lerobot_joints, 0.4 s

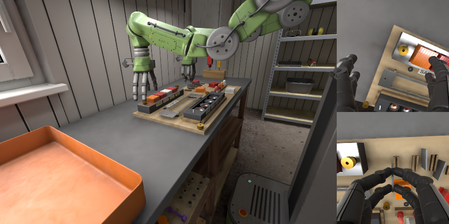R joints -15 13 48 38 139 121 -115, 579 -68 945, 1 0 -100, -2 -100 0, 0, tips 18 -7 146, 18 7 146, -18 7 146, -18 -8 146. L joints 14 35 -2 78 122 144 -141, 584 324 969, 0 0 -100, 35 -94 0, 126, tips 18 74 147, 18 -74 147, -18 -74 147, -18 74 147. Torso joints 818. Base. Camera 144 801 1152, 52 -75 -40, -83 -55 -6
{"right_j1.pos": -14.6, "right_j2.pos": 12.7, "right_j3.pos": 48.1, "right_j4.pos": 37.5, "right_j5.pos": 138.7, "right_j6.pos": 120.6, "right_j7.pos": -115.4, "right_grip.pos": 0, "right_thumb_x.pos": 18.3, "right_thumb_y.pos": -7.5, "right_thumb_z.pos": 145.7, "right_index_x.pos": 18.4, "right_index_y.pos": 7.1, "right_index_z.pos": 146.4, "right_middle_x.pos": -18.4, "right_middle_y.pos": 6.8, "right_middle_z.pos": 146.0, "right_ring_x.pos": -18.4, "right_ring_y.pos": -7.8, "right_ring_z.pos": 145.7, "left_j1.pos": 14.1, "left_j2.pos": 34.9, "left_j3.pos": -1.8, "left_j4.pos": 78.3, "left_j5.pos": 122.5, "left_j6.pos": 144.5, "left_j7.pos": -141.3, "left_grip.pos": 100, "left_thumb_x.pos": 18.4, "left_thumb_y.pos": 74.0, "left_thumb_z.pos": 146.6, "left_index_x.pos": 18.4, "left_index_y.pos": -74.1, "left_index_z.pos": 146.5, "left_middle_x.pos": -18.4, "left_middle_y.pos": -74.1, "left_middle_z.pos": 146.5, "left_ring_x.pos": -18.4, "left_ring_y.pos": 74.1, "left_ring_z.pos": 146.5, "t1.pos": 817.7, "forward.pos": 0.0, "left.pos": 0.0, "turn_left.pos": 0.0}

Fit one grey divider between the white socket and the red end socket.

{"right_j1.pos": -24.9, "right_j2.pos": -3.2, "right_j3.pos": 58.0, "right_j4.pos": 47.6, "right_j5.pos": 134.5, "right_j6.pos": 127.8, "right_j7.pos": -109.8, "right_grip.pos": 0, "right_thumb_x.pos": 18.3, "right_thumb_y.pos": 2.4, "right_thumb_z.pos": 140.8, "right_index_x.pos": 18.4, "right_index_y.pos": -9.0, "right_index_z.pos": 138.1, "right_middle_x.pos": -18.4, "right_middle_y.pos": -8.1, "right_middle_z.pos": 138.1, "right_ring_x.pos": -18.4, "right_ring_y.pos": 6.8, "right_ring_z.pos": 139.2, "left_j1.pos": 14.1, "left_j2.pos": 35.0, "left_j3.pos": -1.9, "left_j4.pos": 78.1, "left_j5.pos": 122.7, "left_j6.pos": 144.2, "left_j7.pos": -141.1, "left_grip.pos": 100, "left_thumb_x.pos": 18.4, "left_thumb_y.pos": 74.0, "left_thumb_z.pos": 146.6, "left_index_x.pos": 18.4, "left_index_y.pos": -74.1, "left_index_z.pos": 146.5, "left_middle_x.pos": -18.4, "left_middle_y.pos": -74.1, "left_middle_z.pos": 146.5, "left_ring_x.pos": -18.4, "left_ring_y.pos": 74.1, "left_ring_z.pos": 146.5, "t1.pos": 817.7, "forward.pos": 0.0, "left.pos": 0.0, "turn_left.pos": 0.0}
